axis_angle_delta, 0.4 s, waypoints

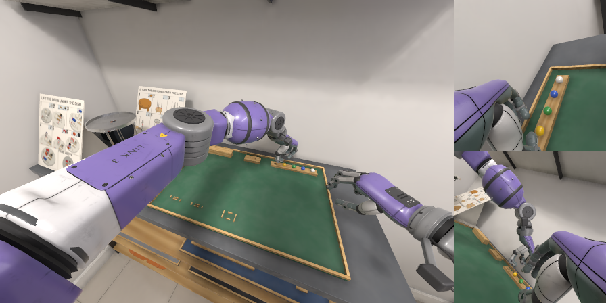R 536 -109 113, 44 43 -79, 57 55 62, 26, tips 15 26 124, 24 67 125, 6 68 125, -10 40 66. L 723 38 37, -1 0 -100, -83 56 1, 13, tips 17 -28 106, 18 -67 108, 6 -44 74, -10 -40 66. Base. Head 26 36. Camera 180 37 432, 73 35 -58, 43 -90 0

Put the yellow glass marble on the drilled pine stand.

right position: 0.0 0.0 0.0; rotation: 0.49 -0.68 0.55 0.1; gripper: 2.6; thumb: 0.0 0.0 0.0; index: 0.0 0.0 0.0; middle: 0.0 0.0 0.0; ring: 0.0 0.0 0.1
left position: -0.3 -0.3 -2.8; rotation: -0.41 -0.84 0.34 0.7; gripper: 1.2; thumb: 0.0 0.0 0.0; index: 0.0 0.0 0.0; middle: 0.0 0.0 0.0; ring: 0.0 0.0 -0.1
base: 0.0 0.0 0.0
head: -0.2 0.0
